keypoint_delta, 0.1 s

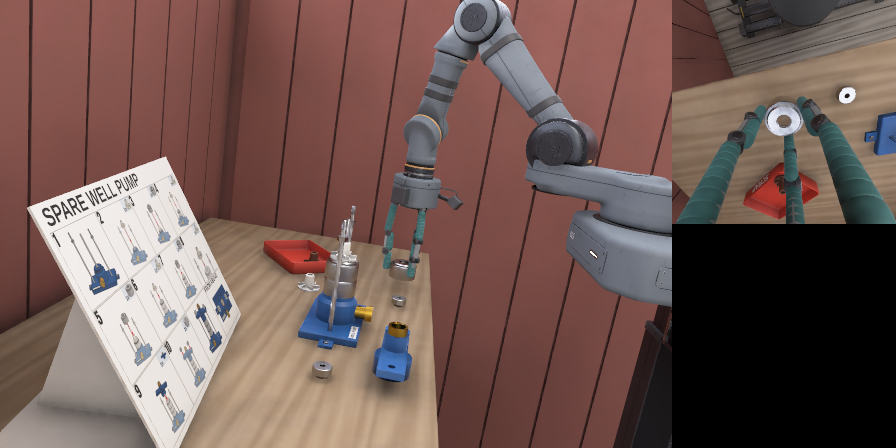R 197 355 1211, 0 100 0, 37 0 -93, 57. Base. Camera 410, 3 23 97, 99 -13 0

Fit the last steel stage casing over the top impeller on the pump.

R500454499503500496499500505
